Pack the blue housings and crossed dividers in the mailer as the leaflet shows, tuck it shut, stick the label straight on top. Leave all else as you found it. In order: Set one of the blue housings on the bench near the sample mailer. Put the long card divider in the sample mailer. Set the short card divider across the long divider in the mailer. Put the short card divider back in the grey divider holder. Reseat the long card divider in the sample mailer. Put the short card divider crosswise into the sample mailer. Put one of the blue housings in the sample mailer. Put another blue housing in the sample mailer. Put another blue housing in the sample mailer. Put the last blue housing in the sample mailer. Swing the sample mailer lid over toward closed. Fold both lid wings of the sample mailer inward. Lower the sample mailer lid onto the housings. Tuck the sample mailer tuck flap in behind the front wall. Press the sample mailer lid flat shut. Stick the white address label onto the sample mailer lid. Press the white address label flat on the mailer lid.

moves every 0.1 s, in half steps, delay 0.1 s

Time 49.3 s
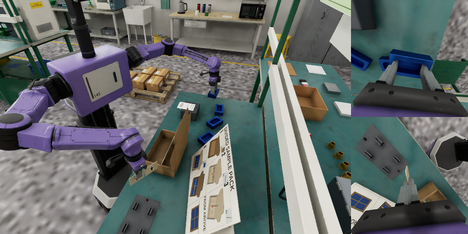C539 R462670371500600499444501583002e385589352 L570676542511599495542500591059e486603571

R562508664501574498500e611472557
R567512662501578498500e617476570
R570520659501584498500e619484581
R570522655501588498500e619486596
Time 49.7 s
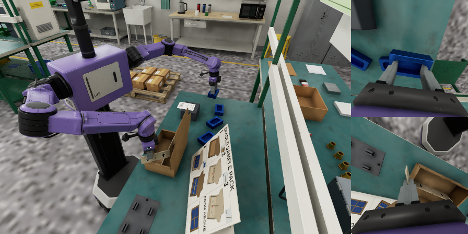C539 R472671395499600499480501598002e402585361 L570676542511599495542500591059e486604571

R566522642501586498500e604492596
R560520626501578498500e588496592
R545516595501560498500e564498574
R531510566501542498500e542502552
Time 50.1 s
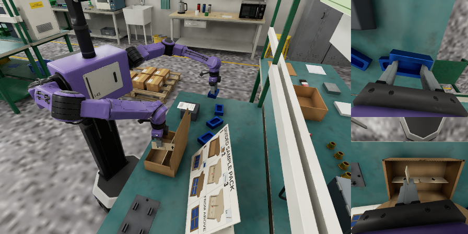C539 R481675415499600499521501598002e417584376 L570676542511599495542500591059e486604571

R517506535
R508502517501512498500
hold
hold
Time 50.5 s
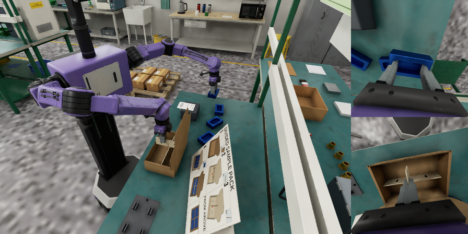C539 R483676420499600500531501595002e420584379 L570676542511599495542500591059e486604571

hold
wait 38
R497514501
R494530501501500498500
R494540501
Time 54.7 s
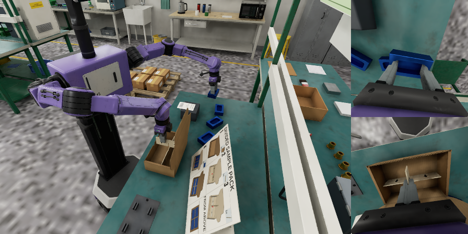C539 R483677420500600500531500595002e420585379 L570676542511599495542500591059e486604571

R496542499
R497536498
R498532499 L497494498
R498526499 L486486486
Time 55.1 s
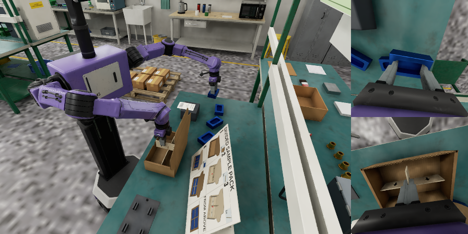C539 R483683420500600500531500595002e421588380 L570676542511599495542500591059e486604571

R499526502e504520501 L472472470
R498530499e504522501 L449452442
R498536499e506528502 L431434423
R498542499e507528504 L414418405
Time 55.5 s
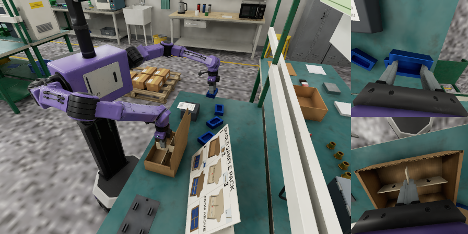C539 R483687420500600500531500595002e422591380 L565671536511599495542500591059e482608574

R496546502e507532504 L404410395500498500500
R496542502e505528503 L400406390
R495536504e506520506 L397406388
R496524502e504510505 L397410384500498500500
